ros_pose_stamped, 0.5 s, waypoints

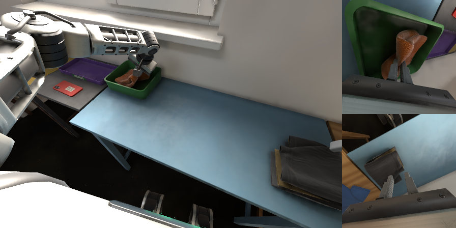R 299 -302 983, 19 9 -98, 34 93 15, 30. L 617 311 855, 29 48 -83, 13 84 53, 9. Base. Head 14 52. Camera 113 18 1232, 60 15 -78, 25 -97 0
right_pose: {position: {x: 0.2993, y: -0.3016, z: 0.9825}, orientation: {x: 0.179, y: 0.978, z: 0.059, w: 0.086}}
right_gripper: {position: 0.0304}
left_pose: {position: {x: 0.6173, y: 0.3106, z: 0.8555}, orientation: {x: 0.103, y: 0.950, z: 0.268, w: 0.123}}
left_gripper: {position: 0.0085}
base: {forward: 0.0000, left: 0.0000, turn_left: 0.000}
head: {pan: 0.248, tilt: 0.900}

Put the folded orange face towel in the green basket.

left_pose: {position: {x: 0.6152, y: 0.2922, z: 0.8335}, orientation: {x: 0.095, y: 0.966, z: 0.214, w: 0.113}}
left_gripper: {position: 0.0042}
